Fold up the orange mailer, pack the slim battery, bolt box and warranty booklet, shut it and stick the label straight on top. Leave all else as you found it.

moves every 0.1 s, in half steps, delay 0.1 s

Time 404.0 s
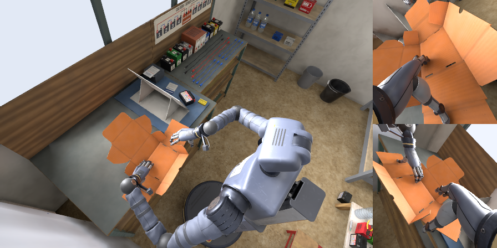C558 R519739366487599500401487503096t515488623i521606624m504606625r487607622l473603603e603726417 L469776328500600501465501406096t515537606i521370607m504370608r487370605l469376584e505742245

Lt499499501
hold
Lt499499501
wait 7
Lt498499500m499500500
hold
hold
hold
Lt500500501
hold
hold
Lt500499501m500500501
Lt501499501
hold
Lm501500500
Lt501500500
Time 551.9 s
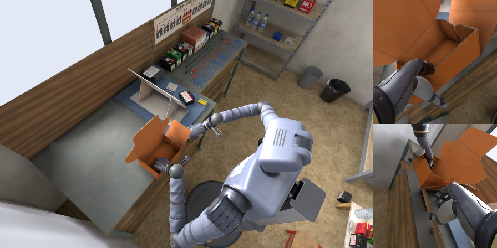C558 R535764387474596491409472469031t515524624i521569625m504570625r488570622l472572609e644720425 L496772343498600501570502429096t515512623i521394624m504384624r487393622l473397603e519753250

R465488493498484507500 L498518499494498493500m499509502
R449484489496474507500 L498518499m500510503
R445482490496470507500 L498518499494498493500m499512503
R443484491497470505500 L498518499i500499500m499514503
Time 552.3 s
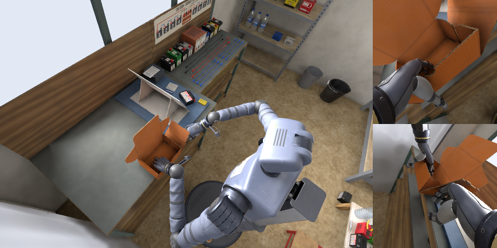C558 R527761385471595486416468457031t515524624i521569625m504569625r488570622l472572609e634718427 L495772343498600501571502429096t515512623i521395624m504385623r487393622l473397603e519753250

R442486493499466502500 Lm499515503
R455488494500472500500 Lm499515503
R476494496500486500500 Lm499517503
Lm499517504
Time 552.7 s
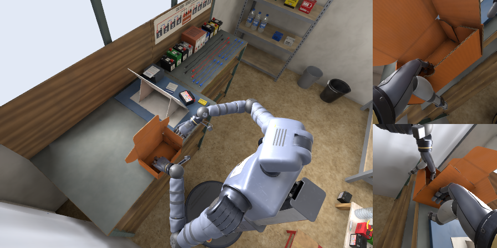C558 R517758384473594479427466441031t515524624i521569625m504569625r488570622l472572609e622719427 L495772344498600502571503429096t515513623i521394624m504388623r487393622l473397603e519753250

Lm499518504
Lm499519504
Lm499520504
Lm499521503
R499502498m499501501 Lm499522503
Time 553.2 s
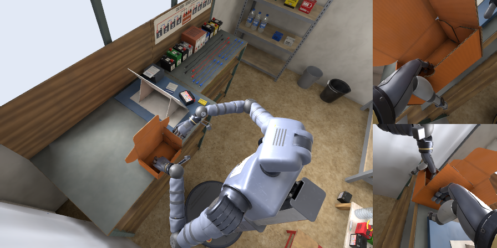C558 R517758384473594479427466440031t515524624i521569625m504569625r488570622l472572609e623719427 L495772344498600502571503429096t515513623i521394624m504388624r487393622l473397603e519753250

Lm499523503
hold
Lt500499500m500521503
hold
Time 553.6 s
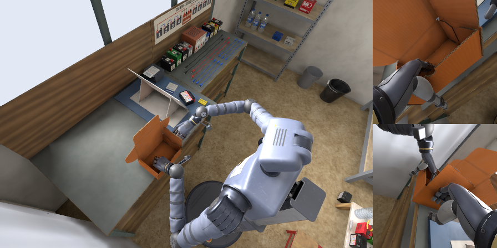C558 R517758383473594479427466440031t515524624i521569625m503570626r488570622l472572609e623719427 L495772344497600502571504429096t515512623i521394624m504395625r487393622l473397603e519753250

Lm500517503
Rm501500499
Lt500501500m500513503
Lm499510503
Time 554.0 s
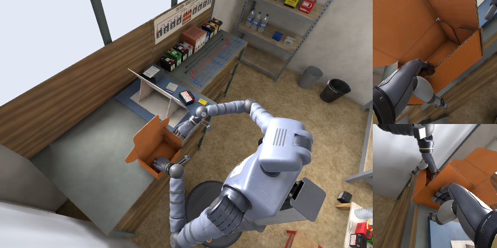C558 R517758383473594479427466440031t515524624i521569625m504570625r488570622l472572609e623719427 L495771344497600502571504429096t515512623i521394624m504400626r487393622l473397603e519753250

Lm499509502
Lm499508502
R492490500498496501500 Lm499507502
R484470500496490501500 Lm499506502
R477458498496486501500 Lm499505502
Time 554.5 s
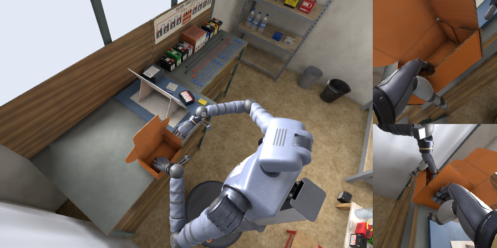C558 R516755383473594477430465438031t515524624i521569625m504570625r488570622l472572609e621718427 L495771344497600502571504429096t515513623i521394624m504399626r487393622l473397603e519753250

R474456497497484503500 L500524494m499504502
R471464487498484501500 Lm499503502
R468476474500484500500m500503501 Lm500502502
R466492466503488497500 Lm500501502
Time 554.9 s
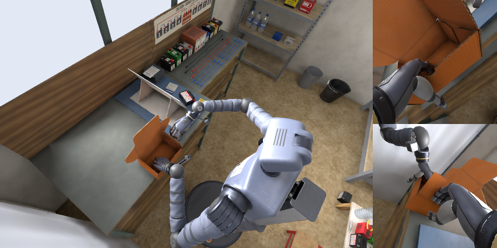C558 R512748381475593473437463432029t515524624i521569625m504567624r488570622l472572609e613717426 L495771344497600502571504430096t515513623i521394624m504398626r487393622l473397603e519753250

R467512465508494492500m500504502 Lm500500502
R473526470513498488500i500505501m500504502e455482494
R482536480518500484500i500507502m500504502 Lm500499501
R487538489520500482500i500506501m499504501 Lm499499501
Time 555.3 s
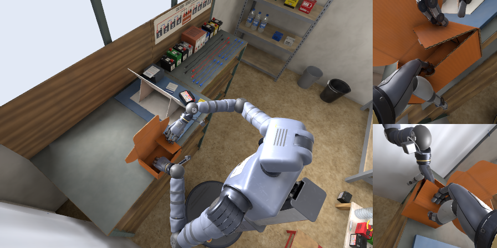C558 R507751375483597480437474426030t515524624i521569625m504568625r488570622l472572609e603714424 L495771343497600502571503430096t515513623i521394624m504397626r487393622l473397603e519753250

R491540496518500483500i500502500 Lm499498501
R494540500517500485500i500499500m499503501 Lm499498501
R497540503517500485500r500497500l500498500 Lm499497501
R497540505515498486500t500505499i500497499m501497499r500495500l500496500
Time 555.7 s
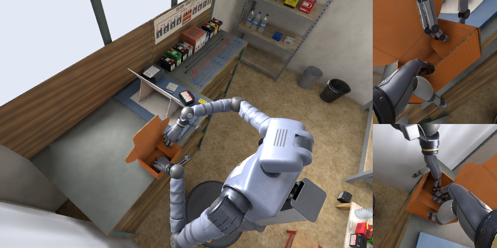C558 R506757374493599492436489424033t515524624i521571626m503573626r488570622l472572609e597711423 L495771343497600502571503430096t515513623i521394624m504396625r487393622l473397603e519753250

R498538509513494488500t501507499i500496499m501495499r500499500 Lm499497501
R498532509508494492500r500499500l500497500 Lm499496501
R498518507r500499500 Lm498496501
Rt500503500i500497500m500498500l500498500 Lm498495501
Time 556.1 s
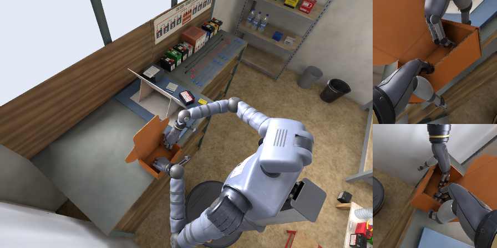C558 R507763375500600499438500422024t516530623i521568625m504569625r488569622l472568609e594711421 L495771343497600502571503430096t515513623i521394624m504396625r487393622l473397603e519753250

Rt500502500
Rt499500500i500498500 Lm498494501
Rt500499500i500499500l500499500
R497506503502500499500t501508498i500495499m500497499r500498499
R497506505502500501500t501510498i500494499m500496499 Lm499493500
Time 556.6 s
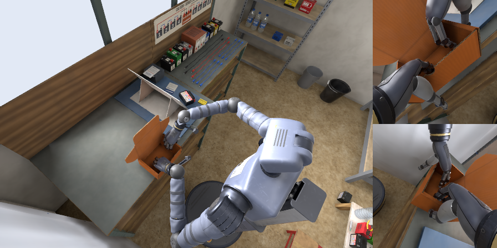C558 R507763375500600499438500422023t515530623i521567625m504568625r487568622l472566609e594711421 L496771343497600502571503430096t515513623i521394624m504395626r487393622l473397603e519753250

R496508507501500502500t501511497i500493498m500495498l500499500
R496510509501500502500t501511497i500492498m500494499l500498500
R496510509501502504500t501512497i499491498 Lm499493500
R496512509t500512496i499490498m500494499 Lm498493500
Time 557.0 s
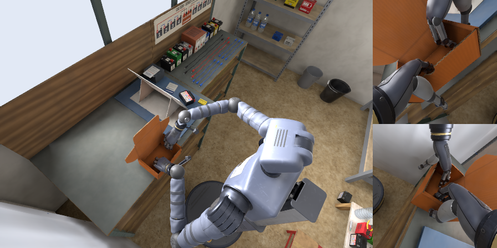C558 R507763375498600500438499422020t516532623i521567625m504568625r487567621l472564609e595712422 L496771343498600502571503430096t515513623i521394624m504394625r487393622l473397603e519753250

R497512511501502502500t501513496m500494498r500498500
R496514514502500501500t501515495i500489497m500493498 Lm498493500
R496518514503500503500
R496520514502502508500t501516495i499488497m500493498r500496499
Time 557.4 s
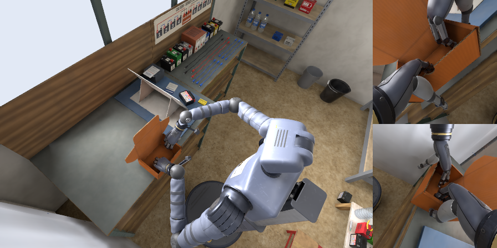C558 R507764376495600501438498422018t516533623i521566625m504567625r487567622l472564609e596712422 L496771343498600502571503429096t515513623i521394624m504394625r487393622l473397603e519753250

R497524513501504512500t501517494 Lm498493500
R497528513501502512500t501518493i499487496m500492497
R497530513503502510500t502520493m500493498l500499500
R496534514503502510500
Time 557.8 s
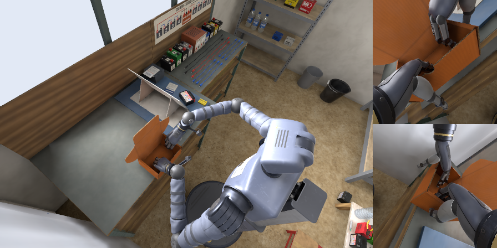C558 R507764376485599501438492422018t516534622i521566625m504567625r487567622l472564609e601714423 L496771343498600502571503429096t515513623i521394624m504393625r487393622l473397603e519753250

R496538514502502508500t502521492i499486496m500492497 Lm499494500
R496542514
R493546512t503523491i499485496l501498500 Lm499495500
R494550514t503524490m501491497r501496499
